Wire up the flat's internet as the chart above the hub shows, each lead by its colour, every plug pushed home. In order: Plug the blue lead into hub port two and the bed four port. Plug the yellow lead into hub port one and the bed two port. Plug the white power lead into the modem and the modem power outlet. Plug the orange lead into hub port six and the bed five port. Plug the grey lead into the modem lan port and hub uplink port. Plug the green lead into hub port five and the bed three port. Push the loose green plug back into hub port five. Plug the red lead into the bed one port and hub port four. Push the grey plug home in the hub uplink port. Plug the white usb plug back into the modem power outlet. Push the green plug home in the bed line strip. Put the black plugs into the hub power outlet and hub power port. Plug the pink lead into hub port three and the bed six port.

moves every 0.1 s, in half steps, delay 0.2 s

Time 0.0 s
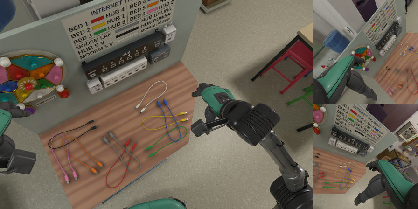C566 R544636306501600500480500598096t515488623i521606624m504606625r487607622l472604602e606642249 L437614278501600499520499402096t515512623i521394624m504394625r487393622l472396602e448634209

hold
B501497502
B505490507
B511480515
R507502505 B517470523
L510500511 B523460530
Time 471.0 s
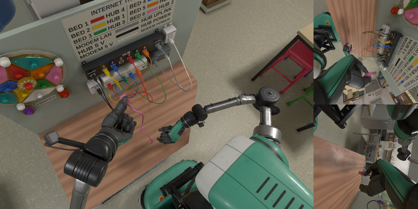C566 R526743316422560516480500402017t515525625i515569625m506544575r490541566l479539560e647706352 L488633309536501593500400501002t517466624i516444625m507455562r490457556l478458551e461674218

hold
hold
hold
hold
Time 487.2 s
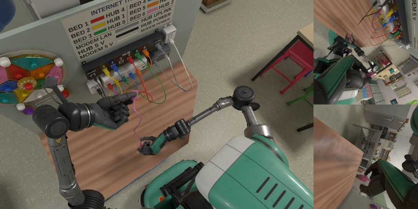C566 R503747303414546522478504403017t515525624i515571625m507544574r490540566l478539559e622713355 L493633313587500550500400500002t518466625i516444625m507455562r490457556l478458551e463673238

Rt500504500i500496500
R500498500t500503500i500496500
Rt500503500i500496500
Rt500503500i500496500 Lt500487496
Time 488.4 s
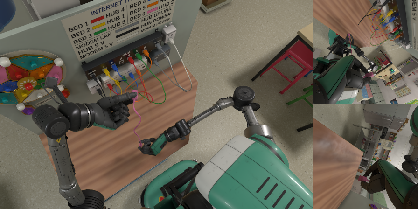C566 R503746303414546522478504403002t515534624i516560625m507544573r490540565l479539559e622713355 L493633313587500550500400500002t517466625i516444625m507455562r490457556l478458551e463673238

Rt503527488i505472487m500500497r500500497
Rm500500497r500500497l500500498
Rm500500497r500500497l500500498
hold
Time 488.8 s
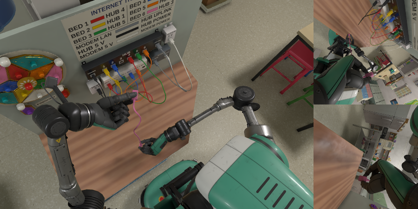C566 R503746303414546522478504403001t515535624i517560625m507544569r490540561l479539556e622713355 L493633313587500550500400500002t517466625i516444625m507455562r490457556l478458551e463673238

Rm500500497r500501497l500501498
hold
R502498502m500500497l500501498 L502500502
R516492510505504509500m500500497r499501498l500501498 L514508514500494500500
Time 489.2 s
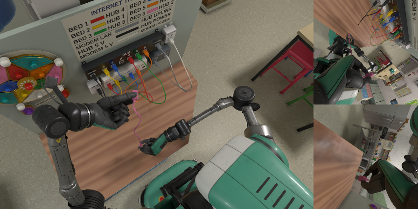C566 R503746303414546522478504403001t515536624i516560625m507544566r491541558l479540553e622713355 L493633313587500550500400500002t517466625i516444625m507455562r490457556l478458551e463673238

R533486519513508518500 L529518528500490500500
R549482531518510528500 L536522537500486502500
R557478540521514535500m500501499r500502499 L534522539500486502500
R557476544520518537500 L525518535500486500500
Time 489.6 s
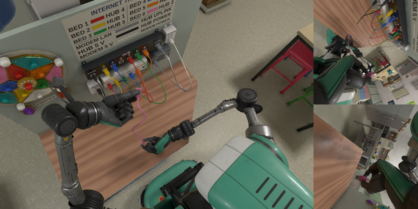C566 R509743307410534529473509404001t515536624i516560625m507544563r490541556l478541551e633718353 L497637318584500555500400500002t517466625i516444625m507455562r490457556l478458551e462675239

R553478545520520537500 L519516530500488500500
R551478543520522537500 L516516528500488500500
R546480540517522534500 L516516528498490500500
R542480538517524532500 L518514528498490500500
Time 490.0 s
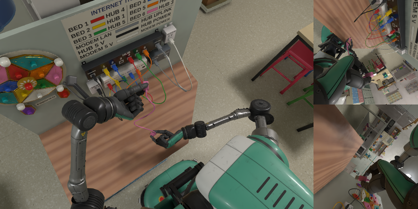C566 R520737317410505544457513411002t515536624i516560625m507545563r490543556l478541551e654729341 L502640326578501562501400500002t517466625i516444625m507455562r490457556l478458551e462676239

R538482539515524532500 L518510528500488502500
R539482541515526532500 L516512528500488502500
R541480544513530534500 L517514530500488500500t502487496
R546480548514534536500 L518516536500486500500
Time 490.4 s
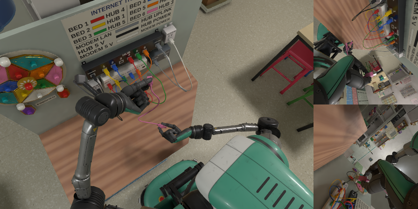C566 R529732325420480556441511420002t515536624i516560625m507545563r490543556l478541551e666742321 L505643332573502568502400501002t517466625i516444625m507455562r490457556l478458551e463676241

R548482551514536538500 L518516538500486502500
R545482560520528535500 L513516534500486502500
R538484567523518531500 L507518531500486500500
R529486556522510525500t505527488 L504518526500488500500
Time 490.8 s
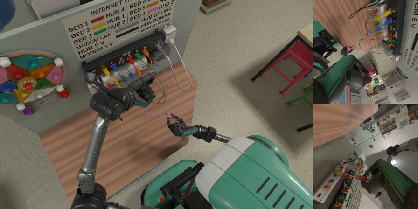C566 R539727336441455567424502435002t515536624i516560625m507545563r490543556l478541551e665755291 L508647340566502575502400501002t518466625i516444625m507455562r490457556l478458551e464676244

R520490541515506518500 L503514520500492500500
R511494521508502511500 L501506508500496500500
hold
R500498500
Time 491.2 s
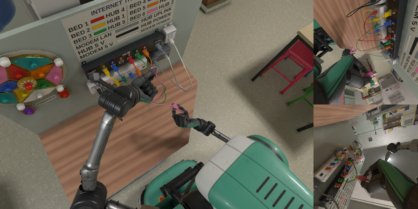C566 R544725345451440563421499438002t516536624i516560625m507545563r490543556l478541551e661759287 L509650344561502579502400501002t518466625i516444625m507455562r490457556l478458551e464676245

R500498500500502500500
hold
hold
hold
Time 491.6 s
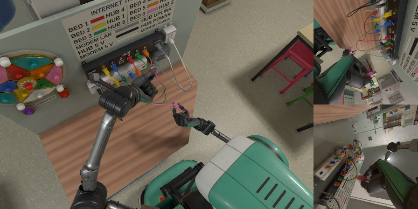C566 R544724345452440564421499439002t516536624i516560625m507545563r490543556l478541551e660759287 L508650344561502579502400501002t518466625i516444625m507455562r490457556l478458551e464676245

R493498519509500505500 L506504511500496502500
R488496540518500509500 L512510525500494502500
R485496561524502515500 L514522536500492502500
R479496574529502518500 L508532539502488502500
R455496590527502516500 L497546535502486502500
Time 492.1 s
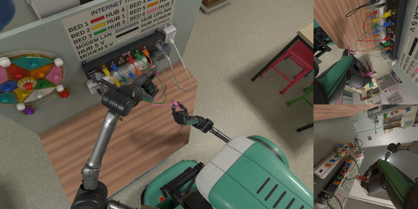C566 R543724350455433558421500439002t516536624i516560625m507545563r490543556l478541551e653762291 L510651347559503581503400501002t518466625i516444625m507455562r490457556l478458551e465676247

R430498602522502513500e438512548 L484558529502484502500e492514489
R418498599513500508500e386496586 L471570521500484502500
R420498589507500505500 L461574510500484502500
R428500572502500500500 L454580503502486500500
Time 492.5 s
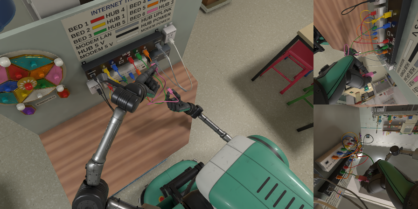C566 R533723369464419546419503441002t516536624i516560625m507545563r490543556l478541551e632764308 L508662355550503586505400500002t518466625i516444625m507455562r490457556l478458551e463679246

R438500556500502498500 L449580500502488502500
R444500543e446474545 L450576502500492502500
R449500534e458472541 L451568507500494502500
R458502529e462476532 L454554519500494502500
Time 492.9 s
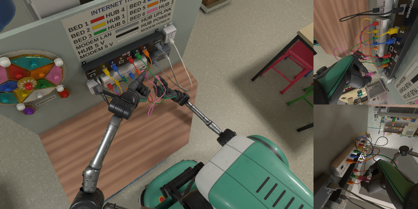C566 R518723383465417543420503441002t516536624i516560625m507545563r490543556l478541551e616760319 L498678356542502591506400500002t518466625i516444625m507455562r490457556l478458551e460687239

R465500521 L458540531
R479500511 L463526538500498500500
L467518539
R500500500 L473510536
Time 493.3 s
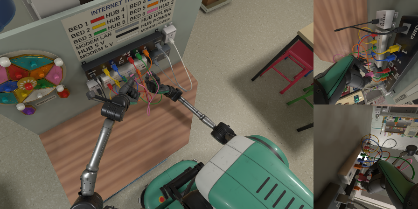C566 R509723388465417544420503441002t516536624i516560625m507545563r490543556l478541551e609755324 L488689360539503592506400500002t518466625i516444625m507455562r490457556l478458551e460691240

L478502532t500487496
L482498527
L487498522t499485495
L492498511
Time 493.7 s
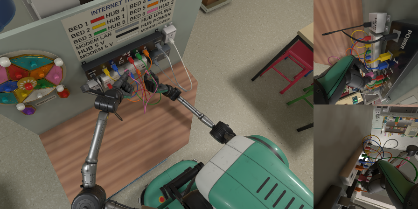C566 R509723388465417544419503441002t516536624i516560625m507545563r490543556l478541551e609755324 L483691368539502592506400500002t518466625i516444625m507455562r490457556l478458551e461692246

L496498503502498500500
hold
hold
hold
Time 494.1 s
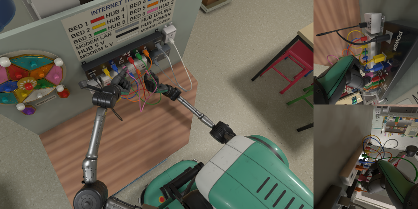C566 R509723388465417544419503441002t516536624i516560625m507545563r490543556l478541551e609755324 L481691370538502592506400499002t516466625i516444625m507455562r490457556l478458551e462692247

L499498506500500498500
L500496510497500496500
L498494512497500494500
L498494510499498494500
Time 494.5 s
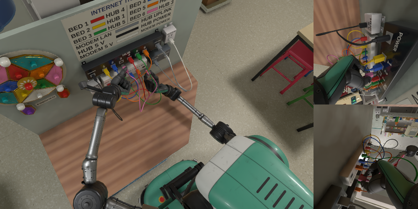C566 R509723388465417544419503441002t516536624i516560625m507545563r490543556l478541551e609755324 L481691371538502593505400500002t516466625i516444625m507455562r490457556l478458551e462692248

L499496506499498496500
L500498502
hold
hold
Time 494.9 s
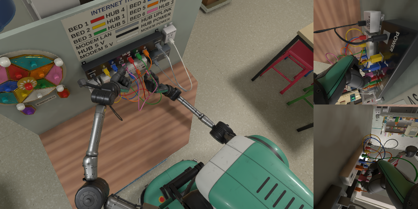C566 R509723388465417544419503441002t516536624i516560625m507545563r490543556l478541551e609755324 L481690373537501593502400501002t516466625i516444625m507455562r490457556l478458551e463691250

hold
L498500500
L498500502498500498500
L497498505496500499500
L495498507
L493500509
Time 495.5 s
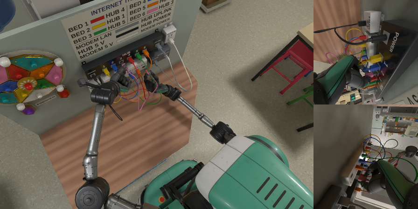C566 R509723388465417544419503441002t516536624i516560625m507545563r490543556l478541551e609755324 L480690373537502593501400502002t516466625i516444625m507455562r490457556l478458551e463691250

L493500509
L494498511
L493498509t501481493i503518493
L495500507t501478492i504521491
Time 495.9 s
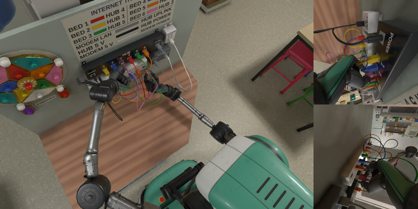C566 R509723388465417544419503441002t516536624i516560625m507545563r490543556l478541551e609755324 L479690375537503593501400503001t516466624i516443625m507455562r490457556l478458551e464691252

Lt502476490i505524489
Lt502474489i505527487
Lt503471487i506529485
hold
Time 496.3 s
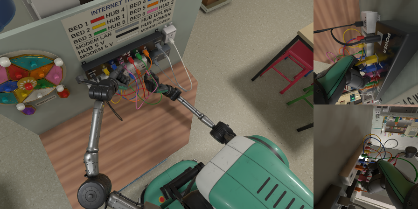C566 R509723388465417544419503441002t516536624i516560625m507545563r490543556l478541551e609755324 L479690375537503593501400503000t515464624i516443625m507455562r490457556l478458551e464691253

hold
L495498507t504467483i507534481
L493496509t505459477i509540474
L492496511t506459476i510542473
L490496514t506459476
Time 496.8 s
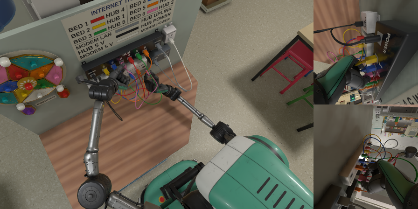C566 R509723388465417544419503441002t516536624i516560625m507545563r490543556l478541551e609755324 L479690376537503593501400503000t515464624i516443625m507455562r490457556l478458551e465691253

L490496514i510543472
L490496514
L488496514
L486496516
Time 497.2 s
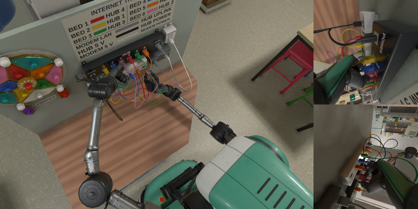C566 R509722388465417544419503441002t516536624i516560625m507545563r490543556l478541551e609755324 L478690377537503593501400503000t515462623i516442626m507455562r490457556l478458551e465690255

hold
L486498516
hold
hold
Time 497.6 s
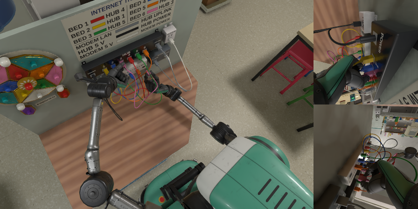C566 R509722388465417544419503441002t516536624i516560625m507545563r490543556l478541551e609755324 L478689377538503593501400503000t514461623i515440626m507455563r490457556l478458551e466690255

L493500507
L496500501t507462478i509544473
L496500501t505472486i507535481m500500502r500501502l500501501
Lt502492497i502514495m500501504r500502506l501501503
L496498503t501508501i500497499m499501510r500501506l501502507
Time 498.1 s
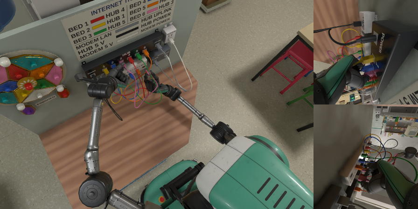C566 R509723388465417544419503441002t516536624i516560625m507545563r490543556l478541551e609755324 L478690377537503593501400503000t514461623i516441626m507455563r490457556l478458551e465690254

Lt500510501i499494499m499501506r500502508l500501505
Lt500510501i499493499m499500505l500501503
Lt500506501m500500505l500500502
Lt501501500i500497500m500500505
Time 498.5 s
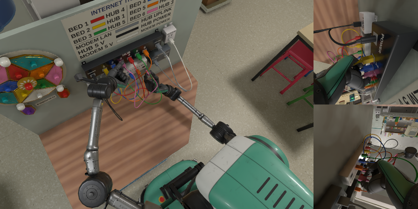C566 R509723388465417544419503441002t516536624i516560625m507545563r490543556l478541551e609755324 L477689377537503593501400503009t515470624i515436625m506456570r490460565l478460557e465690254

L500500502t500499500m500500506l500500502
L501502492t500499500i500499501m500500505
L503504479i500500501
L503502463
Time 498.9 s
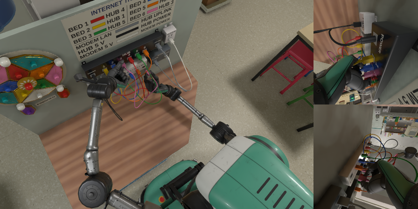C566 R509723388465417544419503441002t516536624i516560625m507545563r490543556l478541551e609755324 L478689376537503593501400503012t515472624i515433625m506457576r490460566l478461559e465690254

Rt503526488 L502498449i500502500l501500501
L506494432i500502500m500500498e479498439
L511490426i500502500m500500497
L513484423m500500497
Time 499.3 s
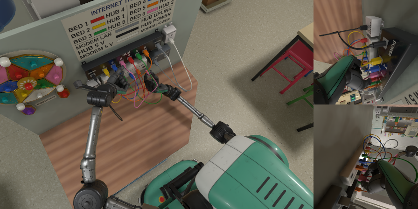C566 R509723388465417544419503441002t516536624i516560625m507545563r490543556l478541551e609755324 L478689366537503593501400503011t515472624i515434626m506457578r490460566l479461560e461691244

L513484425
L510484430498502498500m500500499
L504484435497502492500
L499484438494504485500
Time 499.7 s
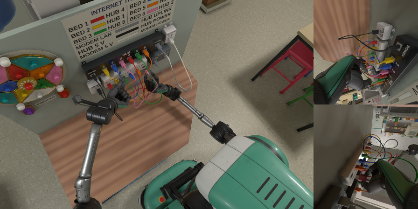C566 R509723388465417544419503441002t516536623i516560625m507545563r490543556l478541551e609755324 L481686350537503593501400503011t515472624i515435626m506457575r490460566l479461560e458691230

L496486436491506479500t500502500i500498500
L498488434486506472500t500504500i500496500
L498490436483506468500
L500490443483508468500
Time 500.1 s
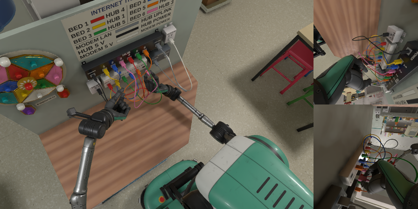C566 R509723388465417544419503441002t516536623i516560625m507545563r490543556l478541551e609755324 L480684337540504592487401510013t515473625i516434626m506457574r490460566l479461560e458692220

L501494451484508472500
L503494465487506478500
L503496477489506483500
L502496488493504491500
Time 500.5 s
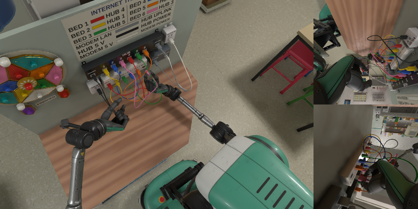C566 R509723388465417544419503441002t516536623i516560625m507545563r490543556l478541551e609755324 L481682326544505589468408521017t515475625i516431626m506457574r490460566l479461560e458692215

L501498496497502496500
hold
hold
hold
R499500504502500498500
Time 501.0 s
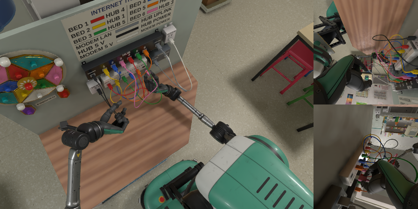C566 R509723388465417544419503441002t516536623i516560625m507545563r490543556l478541551e609755324 L481682325546506588465410524017t515476625i516431626m506457574r490460566l479461560e458693215

R495502509
R496502511499500496500
R495502509499500496500
R497500505
hold
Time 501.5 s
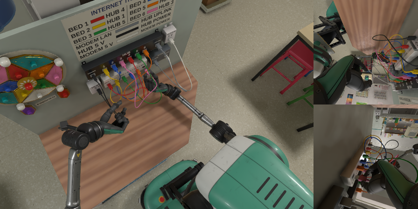C566 R508723390463418544419505441002t516536623i516560625m507545563r490543556l478541551e608754325 L481682325546506588465410524017t515476625i516431626m506457574r490460566l479461560e458693215

hold
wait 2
R500500500498500500500
R498500502496500503500
R497500505
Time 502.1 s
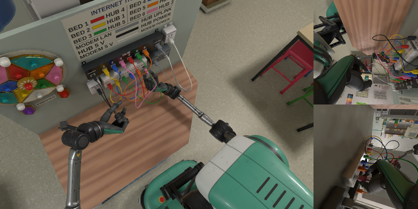C566 R508723390462418544420505441002t516536623i516560625m507545563r490543556l478541551e608754325 L481682325546506588465410524017t515476625i516431626m506457574r490460566l479461560e458693215

R495500507
R495500509
R493498509
R493500509
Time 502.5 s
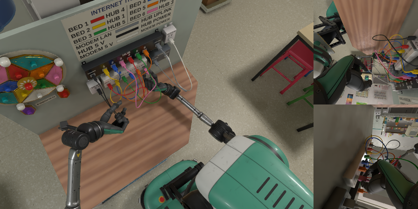C566 R507724392463418545420503441002t516536623i516560625m507545563r490543556l478541551e606753326 L481682325546506588465410524017t515476625i516431626m506457574r490460566l479461560e458693215

R493500509
Rt506526489i505471486
hold
R501500504
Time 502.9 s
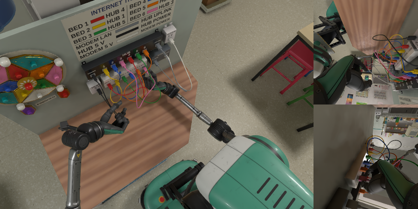C566 R506724393463418545420504441002t514536623i516560625m507545563r490543556l478541551e604752327 L481682325546506588465410524017t515476625i516431626m506457574r490460566l479461560e458693215

hold
hold
hold
R497500507
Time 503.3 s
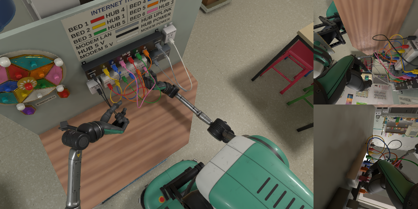C566 R506723393463418545420504441002t515535624i516560625m507545563r490543556l478541551e605752327 L481682325546506588465410524017t515476625i516431626m506457574r490460566l479461560e458693215

R496500511t507537481i508462478
R494502515t508539478i509460475
R494502517t509540477i510459474
R495502519498502500500
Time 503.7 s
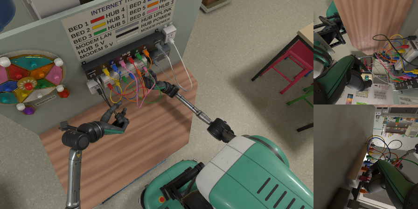C566 R506724394463418544420504440001t514536623i516560625m507545563r490543556l478541551e603751327 L481682324546506588465410524017t515476625i516431626m506457574r490460566l479461560e458693215

R494502515
R494502517
R493502521
Rt507539477i509458474
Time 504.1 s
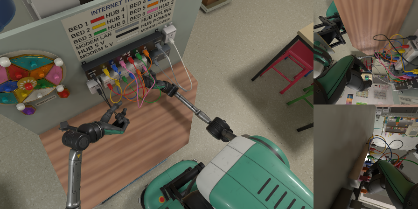C566 R505724395464418544420503440001t514537623i515561625m507545563r490543556l478541551e602750328 L482681324546506588465410524017t515476625i516431626m506457574r490460566l479461560e458693215

hold
hold
hold
hold
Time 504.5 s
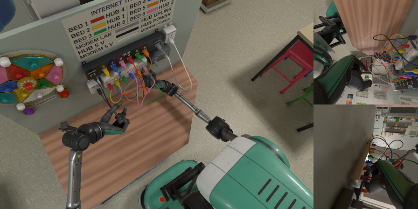C566 R505724396464418544420503440000t511539622i515562625m507545563r490543556l478541551e601749329 L482682324546506588465410524017t515476625i516431626m506457574r490460566l479461560e458693215

R497500509
R501500504t507529486i507465483
R501500504t502511496i502487496
R501500504t499500500i500501500
Rt499499500i500502500
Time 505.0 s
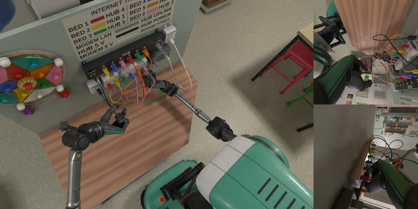C566 R505724395464418545420503440000t511538622i515562625m507545563r490543556l478541551e602750328 L481682325546506588465410524017t515476625i516431626m506457574r490460566l479461560e458693215

R501500504t500499500i500502500
Rt500498500i500501500
Rt500497500i500501500
Ri500501499
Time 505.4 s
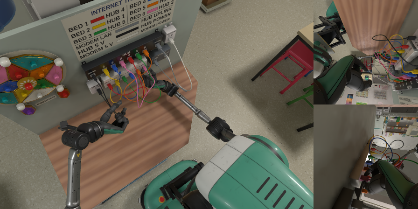C566 R505724396464419545419503441004t510536623i515566626m507545563r490543556l478541551e602750328 L481682325546506588465410524017t515476625i516431626m506457574r490460566l479461560e458693215

R502502498501498496500
R512512488507494481500
R523522476513492464500t502497500i500499500m500499503r500498502l500499502
R528528471510494462500t503496501i500498500m500499506r500499504l501497503
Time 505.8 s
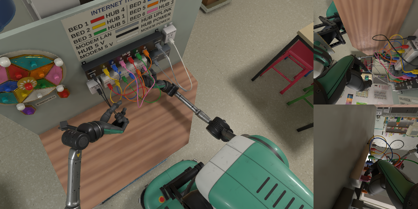C566 R505724396461419544420506440007t510534623i515567625m507545563r490543556l478541551e606751329 L481682325546506588465410524017t515476625i516431626m506457574r490460566l479461560e458693215

R529526475505498469500t504496501r500497505l501498505
R530526481502502475500t503498501m500500504r500499506
R532526485499504480500t502499501
R540526484495506481500t501499501m499500502r500500504l500500502
